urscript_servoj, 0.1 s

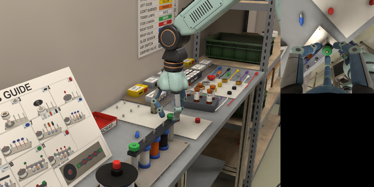R joints 4 2 118 1 49 162, 368 -22 105, 0 1 -100, -97 -24 0, 41, tips 0 -29 146, 25 12 146, -24 15 146. Torso joints 212. Base. Camera -57 858 543, 49 -80 -35, -85 -52 0
servoj([0.0625, 0.0427, 2.0617, 0.0222, 0.8600, 2.8270])
rq_move(182)
set_thumb([0.000, -0.029, 0.146])
set_index([0.025, 0.012, 0.146])
set_middle([-0.024, 0.015, 0.146])
set_torso([0.212])
set_base([0.000, 0.000, 0.0000])

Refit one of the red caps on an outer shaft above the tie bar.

servoj([0.0624, 0.0360, 2.0568, 0.0218, 0.8716, 2.8266])
rq_move(179)
set_thumb([0.000, -0.029, 0.147])
set_index([0.025, 0.013, 0.146])
set_middle([-0.025, 0.015, 0.147])
